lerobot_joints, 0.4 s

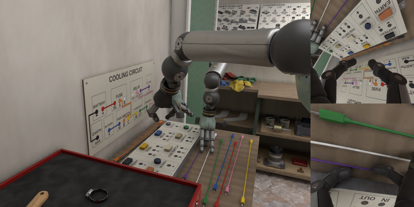R joints 97 23 -124 106 -54 -5 66, 486 -98 0, 7 6 -100, -24 97 4, 37, tips 0 -28 128, 23 101 130, 0 27 131, -23 101 130. L joints 114 58 -112 102 -52 19 2, 607 222 237, 28 -47 -83, 78 62 -9, 24, tips 0 22 145, 23 -102 129, 0 -20 146, -23 -101 131. Torso joints 722. Base. Camera 381 1023 544, 29 -91 -29, -95 -30 1
{"right_j1.pos": 97.2, "right_j2.pos": 23.0, "right_j3.pos": -124.2, "right_j4.pos": 105.6, "right_j5.pos": -54.1, "right_j6.pos": -5.4, "right_j7.pos": 66.3, "right_grip.pos": 29, "right_thumb_x.pos": 0.0, "right_thumb_y.pos": -27.9, "right_thumb_z.pos": 128.0, "right_index_x.pos": 23.0, "right_index_y.pos": 101.3, "right_index_z.pos": 130.4, "right_middle_x.pos": 0.0, "right_middle_y.pos": 26.6, "right_middle_z.pos": 130.6, "right_ring_x.pos": -23.0, "right_ring_y.pos": 101.3, "right_ring_z.pos": 130.4, "left_j1.pos": 113.5, "left_j2.pos": 57.9, "left_j3.pos": -111.6, "left_j4.pos": 102.2, "left_j5.pos": -52.1, "left_j6.pos": 18.9, "left_j7.pos": 1.7, "left_grip.pos": 19, "left_thumb_x.pos": 0.0, "left_thumb_y.pos": 22.0, "left_thumb_z.pos": 144.7, "left_index_x.pos": 23.0, "left_index_y.pos": -102.4, "left_index_z.pos": 129.2, "left_middle_x.pos": 0.0, "left_middle_y.pos": -20.0, "left_middle_z.pos": 146.4, "left_ring_x.pos": -23.0, "left_ring_y.pos": -101.1, "left_ring_z.pos": 130.6, "t1.pos": 722.1, "forward.pos": 0.0, "left.pos": 0.0, "turn_left.pos": 0.0}

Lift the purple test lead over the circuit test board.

{"right_j1.pos": 96.7, "right_j2.pos": 23.5, "right_j3.pos": -124.1, "right_j4.pos": 105.2, "right_j5.pos": -53.3, "right_j6.pos": -4.7, "right_j7.pos": 65.5, "right_grip.pos": 20, "right_thumb_x.pos": 0.0, "right_thumb_y.pos": -24.2, "right_thumb_z.pos": 129.0, "right_index_x.pos": 23.0, "right_index_y.pos": 102.8, "right_index_z.pos": 128.9, "right_middle_x.pos": 0.0, "right_middle_y.pos": 18.6, "right_middle_z.pos": 130.6, "right_ring_x.pos": -23.0, "right_ring_y.pos": 102.8, "right_ring_z.pos": 128.9, "left_j1.pos": 113.5, "left_j2.pos": 57.9, "left_j3.pos": -111.6, "left_j4.pos": 102.2, "left_j5.pos": -52.1, "left_j6.pos": 19.0, "left_j7.pos": 1.7, "left_grip.pos": 19, "left_thumb_x.pos": 0.0, "left_thumb_y.pos": 22.6, "left_thumb_z.pos": 144.7, "left_index_x.pos": 23.0, "left_index_y.pos": -102.6, "left_index_z.pos": 129.2, "left_middle_x.pos": 0.0, "left_middle_y.pos": -20.3, "left_middle_z.pos": 146.5, "left_ring_x.pos": -23.0, "left_ring_y.pos": -102.6, "left_ring_z.pos": 129.1, "t1.pos": 721.9, "forward.pos": 0.0, "left.pos": 0.0, "turn_left.pos": 0.0}
